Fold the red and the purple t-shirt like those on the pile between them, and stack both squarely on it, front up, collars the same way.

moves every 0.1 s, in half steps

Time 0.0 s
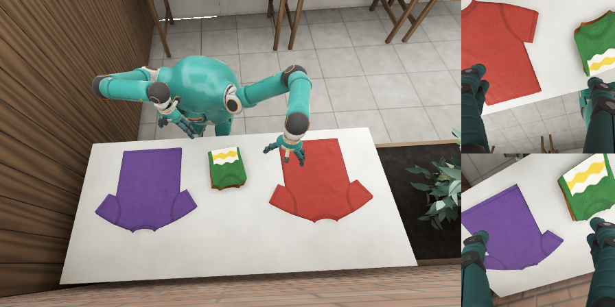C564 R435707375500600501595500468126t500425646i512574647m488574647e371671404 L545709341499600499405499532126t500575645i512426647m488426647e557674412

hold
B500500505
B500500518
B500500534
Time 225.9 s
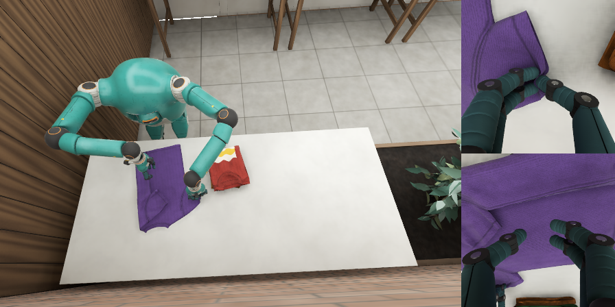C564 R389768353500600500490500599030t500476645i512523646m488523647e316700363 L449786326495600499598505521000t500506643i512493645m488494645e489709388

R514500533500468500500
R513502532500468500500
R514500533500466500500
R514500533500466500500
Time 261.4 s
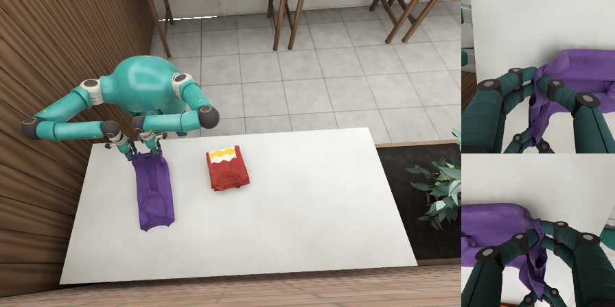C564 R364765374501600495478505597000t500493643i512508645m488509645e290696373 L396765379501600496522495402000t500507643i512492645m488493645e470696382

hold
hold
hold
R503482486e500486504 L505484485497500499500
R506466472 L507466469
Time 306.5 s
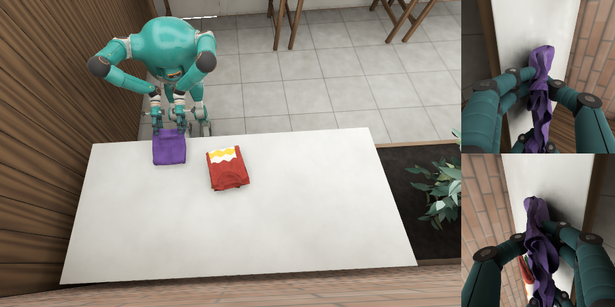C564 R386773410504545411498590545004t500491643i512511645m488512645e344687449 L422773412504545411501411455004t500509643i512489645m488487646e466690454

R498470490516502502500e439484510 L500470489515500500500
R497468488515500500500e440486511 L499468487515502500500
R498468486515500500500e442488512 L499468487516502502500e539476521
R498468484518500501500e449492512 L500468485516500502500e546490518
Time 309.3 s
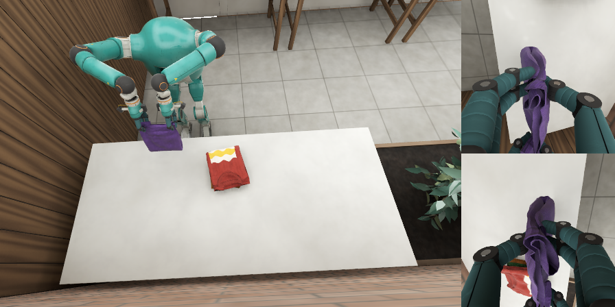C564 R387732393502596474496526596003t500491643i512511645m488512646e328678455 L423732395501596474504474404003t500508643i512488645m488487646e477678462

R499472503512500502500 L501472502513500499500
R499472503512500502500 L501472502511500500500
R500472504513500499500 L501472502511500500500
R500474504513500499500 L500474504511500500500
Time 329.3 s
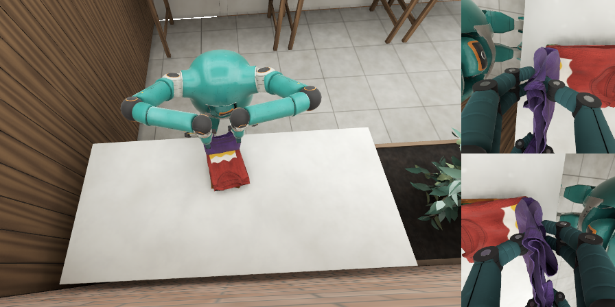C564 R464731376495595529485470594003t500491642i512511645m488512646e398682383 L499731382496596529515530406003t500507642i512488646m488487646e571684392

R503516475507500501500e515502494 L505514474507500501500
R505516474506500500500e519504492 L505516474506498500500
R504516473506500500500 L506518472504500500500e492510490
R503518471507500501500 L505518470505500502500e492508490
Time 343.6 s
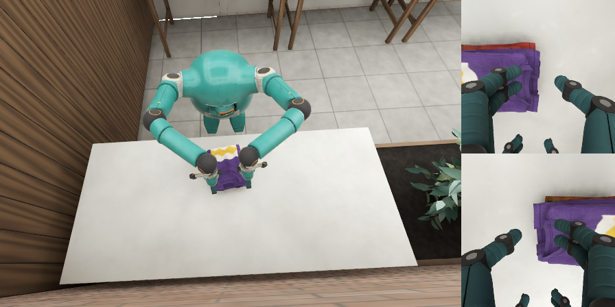C564 R470744329499600504484495599043t500469646i512530647m488529647e416690376 L509744334500600504516504401043t500531645i512470647m488470647e562691385

R470496527496502500500t500497500i500503500m500503500 L520496529498502501500t500503500m500497500
R466494529496502500500t500496500i500504500m500505500e445482518 L524496531496502502500t500504500i500496499m500495499
R463494532496502500500e449480518 L527496534496502500500i500496499
R460494535t500495500i500505500m500505500e444482523 L529494536t500505500i500495500m500495500
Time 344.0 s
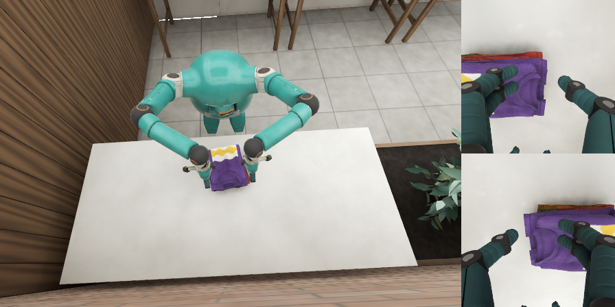C564 R463744335500600501485499599052t500465646i512534647m488534647e404686379 L514744341500600501515501401053t500535645i512466646m488466646e571689389

R457494537496502500500 L530492537497502499500i500496500
R455492538496502500500t500495500i500505500m500505500 L531492539496502500500t500505500i500495500m500495500
R456492540496502500500 L532494541496502500500e543490537
R454492542496502500500t500495500i500505500m500505500 L532494543496502500500t500505500i500495500m500495500
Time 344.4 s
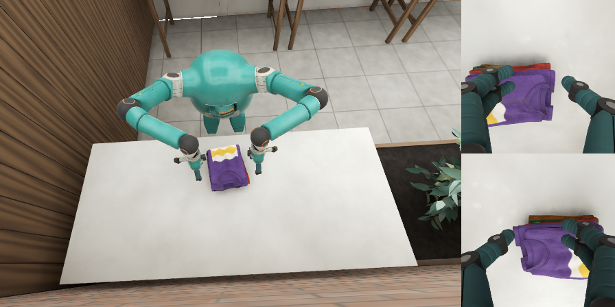C564 R453742344500600498487502599062t500460646i512539647m488539647e391684385 L521742350500600498513498401063t500540645i512461647m488461646e580687396

R453492543496502500500 L535494544496502500500
R451492544496502500500t500495500i500506500m500505500e444492538 L535492544496502500500t500505500i500495500m500495500
R449494544496502502500i500504500e446492541 L535492544496502500500
R449492544496502502500t500495500i500505500m500505500 L535494544496502500500t500505500i500495500m500495500
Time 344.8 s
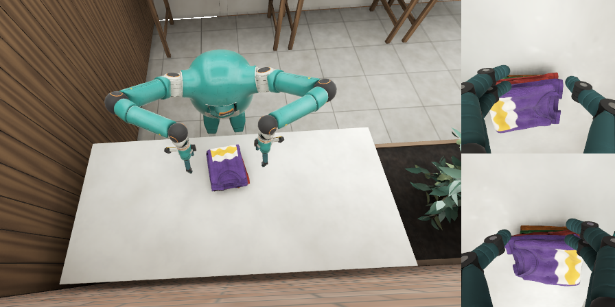C564 R442741354500600494488506599072t500455646i512544647m488544647e378682393 L529740359500600494512494401072t500545645i512456647m488456647e590687406

R451492544496502500500i500504500m500504500 L536494546496502500500
R451492544496502500500t500495500i500505500m500505500 L535494544497502497500t500505500i500495500m500495500
R451494544496502500500i500504500m500504500 L535494544497502497500
R453494543496502500500t500495500i500505500m500505500 L534494542496502500500t500505500i500495500m500495500
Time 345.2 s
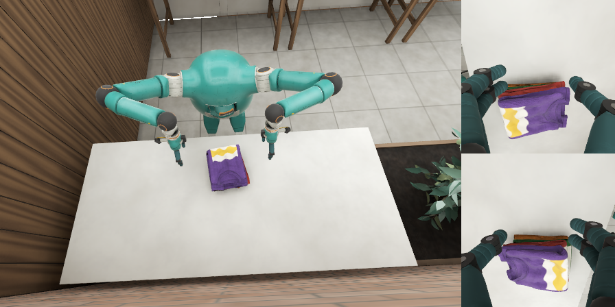C564 R433739362501600490490510599081t500450646i512549647m488548647e366684403 L535739368501600491510490401081t500550645i512451647m488451647e598689415

R454492542496502500500 L534494542496502500500t500503500i500497500m500497500
R456492540496502502500t500495500i500505500m500505500 L532494541496500500500t500505500i500495500m500495500
R457494537496502502500t500497500i500503500m500503500 L528492538496500500500t500502500i500497500m500497500
R459494536t500495500i500505500m500505500 L529494536497502499500t500505500i500494500m500494500
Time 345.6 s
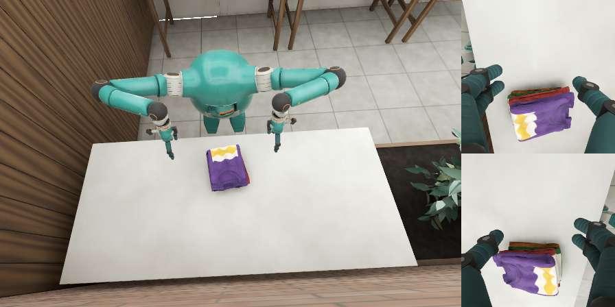C564 R422738372501599486491514599092t500445646i512554647m488554647e357688414 L543738378501599486509486401092t500555646i512446647m488446647e605692426

R462494535497502499500t500497500i500503500 L529496534497502499500t500503500i500497500m500497500
R465496531496502500500t500495500i500505500m500506500 L525496531497502499500t500506500i500495500m500495500
R467496531t500497500m500503500e475526534 L522496528497502499500t500503500i500498500m500497500
R470496527498500501500t500495500i500506500m500505500 L519496525t500506500i500494500m500494500
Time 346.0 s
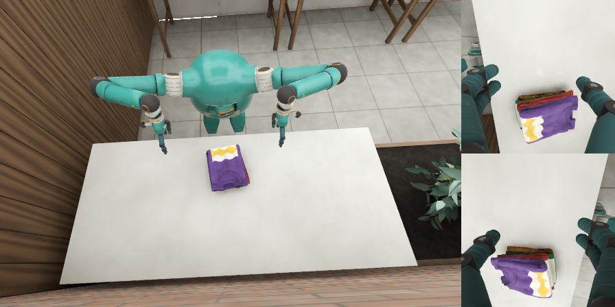C564 R415737379501599483492517598102t500440646i512559647m488559647e350693423 L549737385501599483507483402102t500560646i512441647m488441647e609695435

R476498521 L517496521498500501500t500504500
R487498512 L510498513
R497498503500502500500
hold
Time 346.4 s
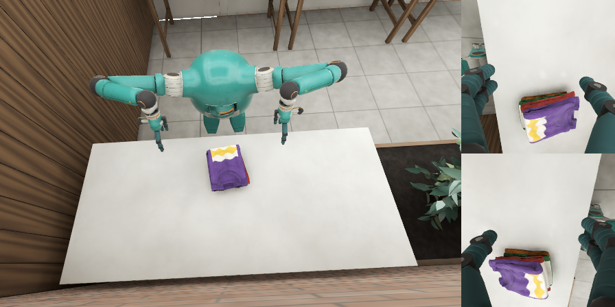C564 R411736382501598483492517598109t500436646i512563647m488562647e348695427 L551736388500598482508483402110t500564646i512437647m488437647e611696439

hold
R500500500
hold
hold
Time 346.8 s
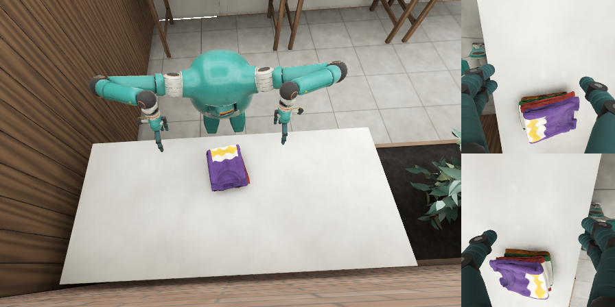C564 R411736382501598483493517598110t500436646i512563647m488562647e348695426 L551736388500598483508483402110t500564646i512437647m488437647e611696439

hold
hold
hold
hold
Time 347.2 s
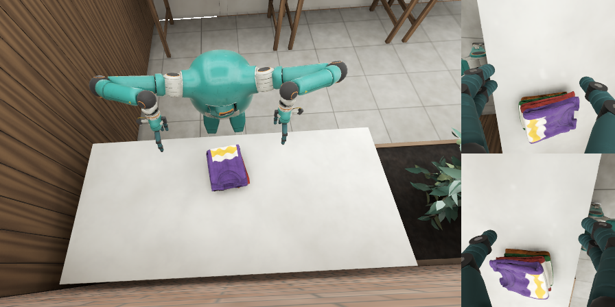C564 R411736382501598483493517598110t500436646i512563647m488562647e348695426 L551736388500598483508483402110t500564646i512437647m488437647e611696439

done
